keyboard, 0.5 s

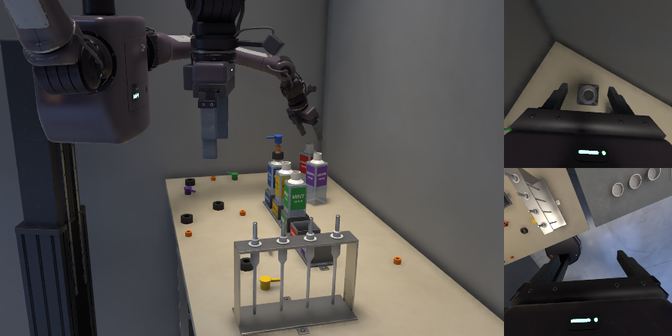R -54 184 742, 0 100 0, -8 0 -100, 110. L 220 420 1790, 39 87 31, 62 0 -79, 77. Base. Camera 634, 0 29 96, 100 -1 0

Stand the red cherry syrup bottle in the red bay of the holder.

L> f4
